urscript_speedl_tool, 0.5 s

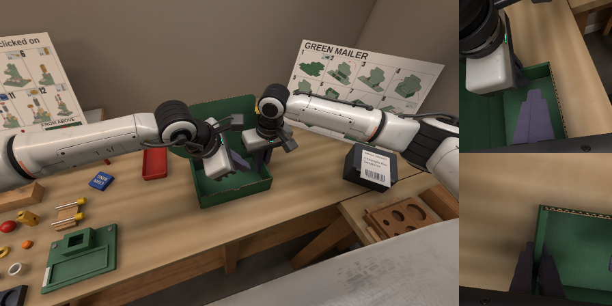R 100 526 367, 0 100 0, -95 0 -30, 8. L 41 439 310, 51 83 24, 24 13 -96, 0. Base. Head -17 51. Camera 551, 0 77 63, 100 0 0

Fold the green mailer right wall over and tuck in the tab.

speedl(in_tool([0.000, 0.000, 0.000, 0.00, 0.00, 0.00]), a=5) # right
rq_move(255) # right
speedl(in_tool([0.086, 0.002, 0.080, 0.34, 0.34, -0.75]), a=5) # left
rq_move(255) # left
set_base([0.000, 0.000, 0.000])
set_head([0.00, 0.00])
